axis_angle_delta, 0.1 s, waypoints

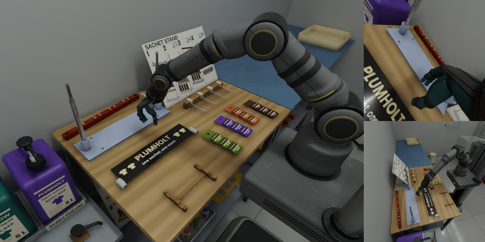R 576 164 88, -18 -9 -98, 97 16 -19, 42, tips 12 12 105, 17 66 105, 3 67 105. Base. Camera 58 588 628, 50 -59 -63, -74 -67 4

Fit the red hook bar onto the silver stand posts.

position: -0.4 0.2 -1.6; rotation: 0.39 0.66 -0.64 7.3; gripper: 4.1; thumb: 0.0 0.0 0.0
base: 0.0 0.0 0.0
